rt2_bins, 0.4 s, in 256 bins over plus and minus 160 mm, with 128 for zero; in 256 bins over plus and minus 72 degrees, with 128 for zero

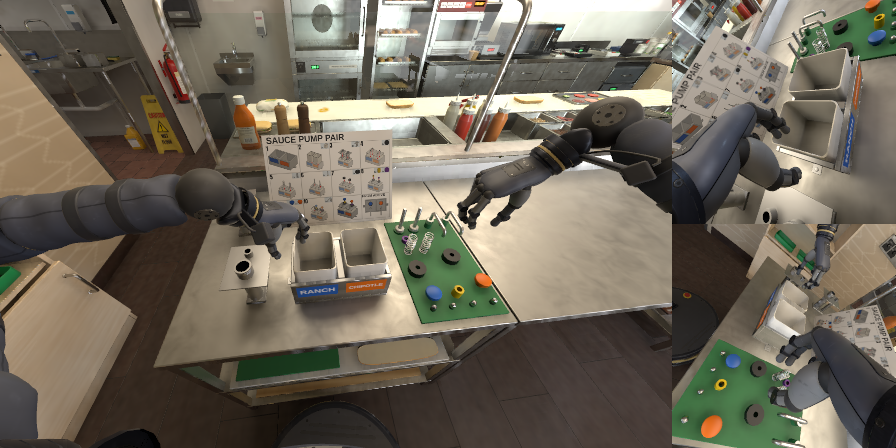R 487 -285 234, 0 0 -100, -5 100 0, 38, tips 15 20 124, 24 70 125, 6 74 125, -10 40 67, -21 39 60. L 451 128 171, 0 0 -100, -78 62 0, 51, tips 15 -14 124, 24 -79 125, 6 -81 125, -10 -40 66, -22 -39 60. Base. Camera 131 5 562, 71 4 -70, 6 -100 0

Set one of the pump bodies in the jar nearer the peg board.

0 128 128 128 128 128 128 201 128 132 128 128 127 128 128 123 128 128 128 128 128 128 128 118 153 134 128 128 76 122 128 127 128 128 127 128 127 131 128 128 128 128 128 128 128 128 128 128
